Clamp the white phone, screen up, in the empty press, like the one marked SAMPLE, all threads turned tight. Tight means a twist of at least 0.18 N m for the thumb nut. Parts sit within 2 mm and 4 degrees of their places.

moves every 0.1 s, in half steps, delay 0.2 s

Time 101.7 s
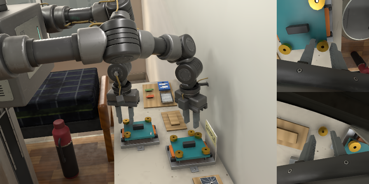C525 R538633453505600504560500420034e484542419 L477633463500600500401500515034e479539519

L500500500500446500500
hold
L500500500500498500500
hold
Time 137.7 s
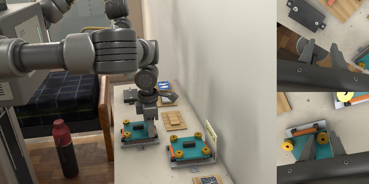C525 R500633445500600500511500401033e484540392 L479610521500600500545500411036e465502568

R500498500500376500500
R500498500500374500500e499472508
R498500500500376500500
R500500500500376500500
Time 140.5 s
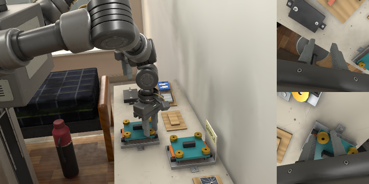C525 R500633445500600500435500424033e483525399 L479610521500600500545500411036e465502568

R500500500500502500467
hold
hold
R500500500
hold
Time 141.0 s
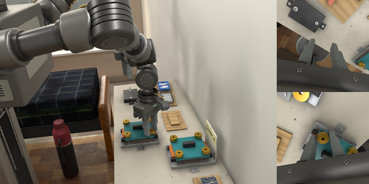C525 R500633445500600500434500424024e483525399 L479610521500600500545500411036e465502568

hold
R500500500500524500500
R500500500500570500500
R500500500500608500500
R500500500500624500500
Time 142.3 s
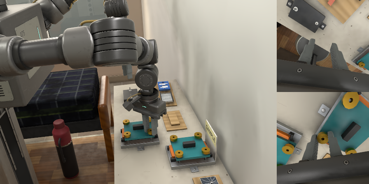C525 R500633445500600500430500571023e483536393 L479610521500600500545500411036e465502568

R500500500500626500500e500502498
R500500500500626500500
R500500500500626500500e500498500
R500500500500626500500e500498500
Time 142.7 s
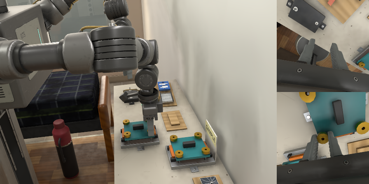C525 R500633445500600500518500598023e483539392 L479609521500600500545500411036e465502568

R500502500500626500500
R500502500500626500500e500498500
R500502500500624500500
R500502500500624500500e500494502
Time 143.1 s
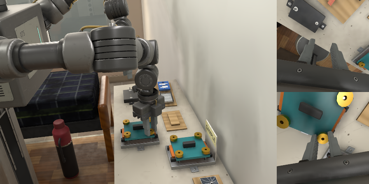C525 R500633445500600500580500560023e483540392 L479609521500600500545499411036e465502568

R500502500500626500500e500498500
R500502500500626500500e501494506
R500502500500626500500e501498504 Le504500501
R500502500500626500500
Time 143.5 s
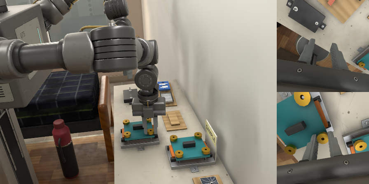C525 R500633445500600500596500471023e483539392 L479610521501600500545499411036e465502568

R500502500500626500500
R500502500500626500500e499522496
R500502500500600500500
R500502500500554500500
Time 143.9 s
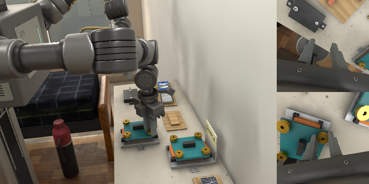C525 R500633445500600500550500414023e483541391 L479610521500600500545499411036e465502569

hold
R500502500500502500500
hold
R500502500500500500510
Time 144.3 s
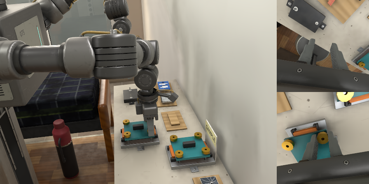C525 R500633445500600500507500400023e483542391 L479610521500600500545500411036e465502568

hold
hold
hold
R500498500500490500500
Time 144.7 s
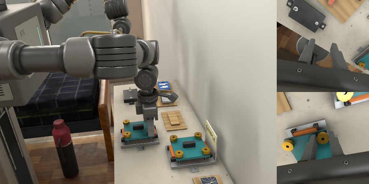C525 R500633445500600500507500400033e483543391 L479610521500600500545500411036e465502568

R500498500500452500500
R500498500500408500500
R500500500500382500500e500472510
R498500500500376500500
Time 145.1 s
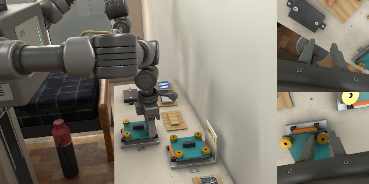C525 R500634445500600500526500403033e483542391 L479610521500600500545500411036e465502568

R498498500500376500500
R498498500500374500500
R500500500500374500500
R500500500500376500500e498472510
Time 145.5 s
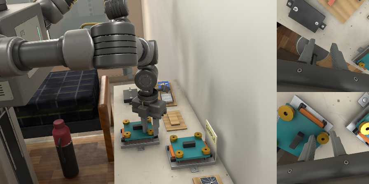C525 R500633445500600500589500455033e483537393 L479610521500600500545500411036e465502568

R500500498500374500500
R500498500500374500500
R500498500500374500500e499474518
R500500500500376500500
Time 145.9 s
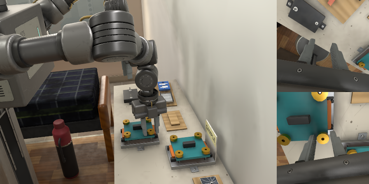C525 R500634444500600500593500536033e483533394 L479610521500600500545500411036e465503569

R500500500500376500500
R500500500500376500500
R500500500500374500500e499490508
R498500498500372500500
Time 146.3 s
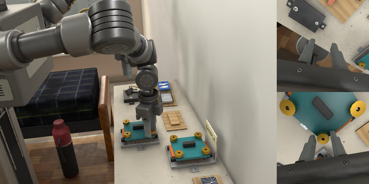C525 R500633445500600500525500597033e483527398 L479610521500600500545500411036e465502568

R498500500502374500500e499500494
R500498500502374500500e500504498
R500500500500376500500e501508494
R500500500500374500500
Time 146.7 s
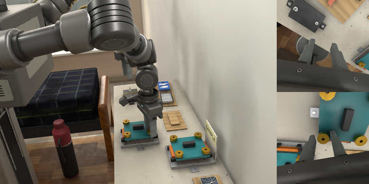C525 R500633445500600500452500588033e483526399 L479610521500600500545499411036e465502569

R500500500500376500500e500502498
R500498500500376500500
R500500500500376500500e501506496
R500500500500374500500
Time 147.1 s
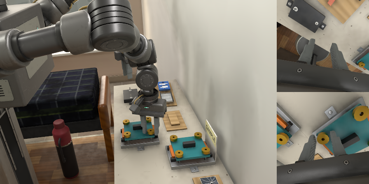C525 R500633445500600500403500523033e483526399 L479610521500600500545499411036e465502569

R498502500500374500500e501504496
R500498500500382500500
R498500500500420500500
R500498500500464500500
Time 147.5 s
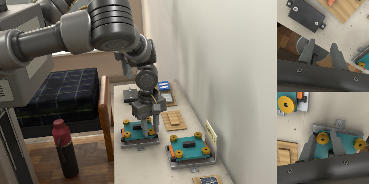C525 R500634444500600500424500435033e483527399 L479610521500600500545500411036e465502569

hold
R500500500
hold
R500500500500500500467
hold
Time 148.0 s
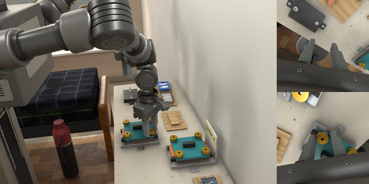C525 R500633444500600500435500424033e483526399 L479610521500600500545500411036e465502569

hold
hold
hold
hold
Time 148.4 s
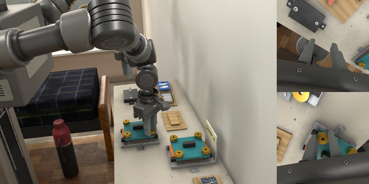C525 R500633445500600500435500424023e483526399 L479610521500600500545500411036e465502569

R498500500500526500500
R498500500500568500500
R498500500500604500500
R498500500500620500500
R498500500500622500500
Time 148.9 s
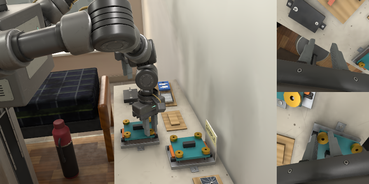C525 R500633445500600500417500445023e483527398 L479610521500600500545500411036e465502569

R498500500500620500500
R498500500500622500500
R500500500500622500500
R500500500500622500500
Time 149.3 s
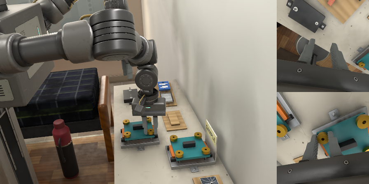C525 R500633445500600500403500523023e483532395 L479610521500600500545500411036e465502569

R500500500500620500500
R500500500500622500500e500520488
R500500500500620500500
R500500500500622500500e500500500
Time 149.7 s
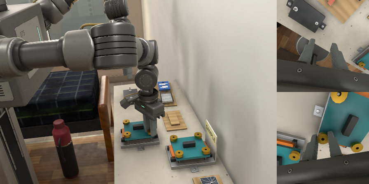C525 R500633445500600500450500587023e484538393 L479610521500600500545500411036e465502569

R500500498500622500500
R500500498500620500500e500496502
R500500498500622500500e500496502
R500500498500622500500
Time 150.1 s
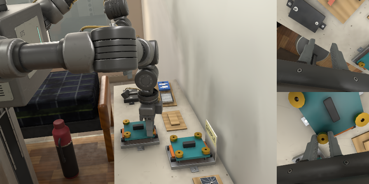C525 R500633445500600500529500596023e483539392 L479610521500600500545499411036e465502569

R500502498500622500500e500498502
R500502498500622500500
R500502498500620500500e501502496
R500502498500620500500e500496502
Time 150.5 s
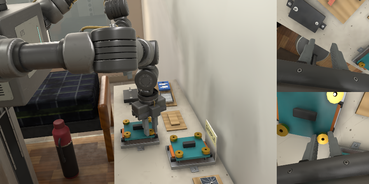C525 R500634445500600500590500543023e484540392 L479610521500600500545500411036e465502568

R500502498500620500500
R498502498500622500500e498502498
R498502498500622500500e500498502
R498502498500620500500
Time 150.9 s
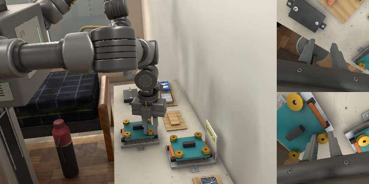C525 R500634445500600500589500455023e483540392 L479610521501600500545499411036e465503569

R498502498500622500500
R498502498500596500500
R498502498500552500500
R498502498500516500500
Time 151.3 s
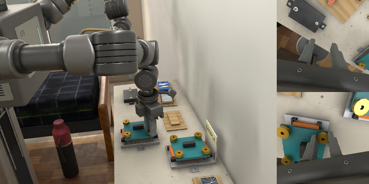C525 R500634445500600500538500408023e483541391 L479610521500600500545500411036e465502569

hold
hold
R498502498500500500510
hold
hold
